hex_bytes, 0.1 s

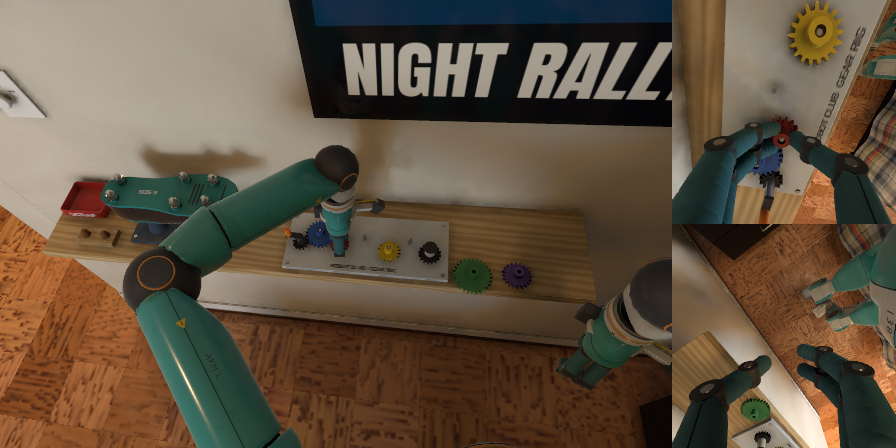R 282 687 173, -3 100 1, -60 -1 -80, 27, tips 0 -22 145, 12 22 147, -12 22 147. L -81 769 431, -8 100 1, 3 1 -100, 9, tips 0 14 144, 12 -12 145, -12 -13 146. Camera 1663, -10 85 52, 99 11 0

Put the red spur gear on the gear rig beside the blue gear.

800800800800800800C898008008008008008008008008008038037C0800800800DB280082C8008007D77FF8007DC800
